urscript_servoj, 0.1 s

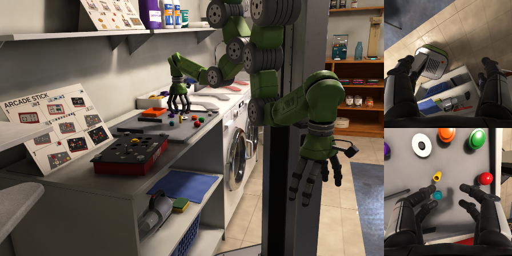R joints 66 -35 72 69 131 134 -60, 222 -502 79, 1 1 -100, -57 82 0, 45, tips 18 -31 147, 18 31 146, -18 31 147, -18 -30 146. L joints 89 -27 25 120 105 165 -141, 85 438 76, 0 0 -100, 92 39 0, 126, tips 18 74 147, 18 -74 147, -18 -74 147, -18 74 147. Torso joints 807. Base. Camera 568 1068 477, -24 -93 -29, -96 27 -5
servoj([1.1434, -0.6116, 1.2585, 1.1963, 2.2827, 2.3457, -1.0519]) # right
rq_move(164) # right
set_thumb([0.018, -0.031, 0.147]) # right
set_index([0.018, 0.031, 0.146]) # right
set_middle([-0.018, 0.031, 0.147]) # right
set_ring([-0.018, -0.030, 0.146]) # right
servoj([1.5515, -0.4690, 0.4421, 2.0905, 1.8318, 2.8768, -2.4659]) # left
rq_move(0) # left
set_thumb([0.018, 0.074, 0.147]) # left
set_index([0.018, -0.074, 0.147]) # left
set_middle([-0.018, -0.074, 0.147]) # left
set_ring([-0.018, 0.074, 0.147]) # left
set_torso([0.807])
set_base([0.000, 0.000, 0.0000])

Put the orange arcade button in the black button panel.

servoj([1.3078, -0.5799, 1.2676, 1.1422, 2.2931, 2.3121, -1.2226]) # right
servoj([1.5501, -0.4701, 0.4417, 2.0926, 1.8313, 2.8765, -2.4647]) # left
